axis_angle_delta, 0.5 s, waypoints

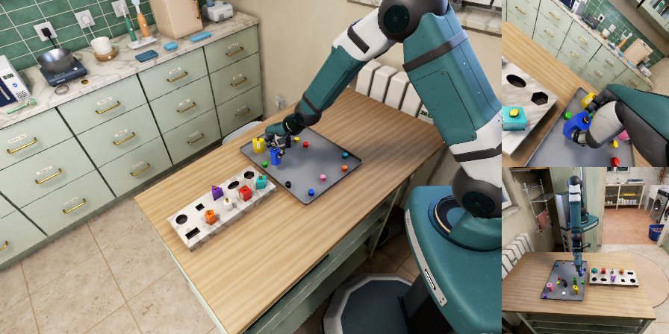R 451 -406 857, 6 5 -100, 63 -78 0, 18, tips 15 23 124, 15 68 125, 7 44 67. Base. Camera 438 335 1550, 9 -69 -72, -100 -4 -9

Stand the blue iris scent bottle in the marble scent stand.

position: 8.2 4.2 0.0; rotation: 0.04 -0.01 1.00 8.3; gripper: 0.3; thumb: 0.0 0.6 -0.1; index: 0.1 -0.6 -0.1; middle: 0.0 0.0 0.0
base: 0.0 0.0 0.0
